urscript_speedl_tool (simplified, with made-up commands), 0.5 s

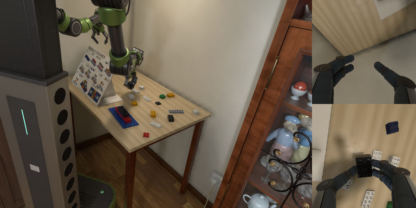R -113 634 1392, 3 95 31, 54 -27 80, 25, tips 0 -21 143, 12 22 146, -12 22 146. L -373 418 1662, 10 93 36, -99 13 -7, 44, tips 0 31 145, 12 -30 147, -12 -30 147. Base. Camera 698, 5 48 88, 99 -11 0

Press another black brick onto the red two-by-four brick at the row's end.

right: speedl(in_tool([-0.091, -0.085, -0.073, -0.23, 0.20, -1.31]), a=5)
right: rq_move(233)
right: set_thumb([0.000, 0.000, 0.000])
right: set_index([0.000, 0.000, 0.000])
right: set_middle([0.000, 0.000, 0.000])
left: speedl(in_tool([0.000, 0.000, 0.000, 0.00, 0.00, 0.00]), a=5)
left: rq_move(165)
left: set_thumb([0.000, 0.000, 0.000])
left: set_index([0.000, 0.000, 0.000])
left: set_middle([0.000, 0.000, 0.000])
set_base([0.000, 0.000, 0.000])
